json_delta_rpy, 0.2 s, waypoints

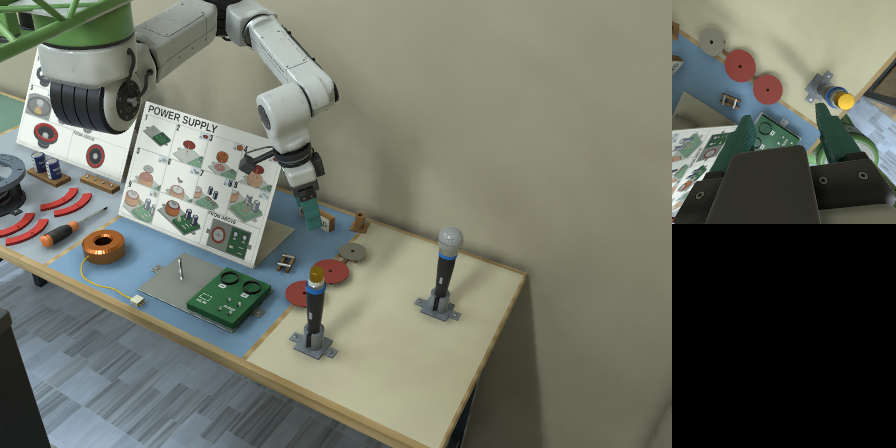R 501 -305 1112, 13 -19 -97, -82 -57 0, 72. Base. Camera -480 -638 1808, 79 22 -57, 30 -95 5

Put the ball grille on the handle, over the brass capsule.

{"arm": {"position": {"x": 45.6, "y": 25.7, "z": 15.9}, "rotation": {"roll": 1.4, "pitch": 0.7, "yaw": -1.0}}, "base": {"forward": 0.2, "left": 0.0, "turn_left": 0.0}}
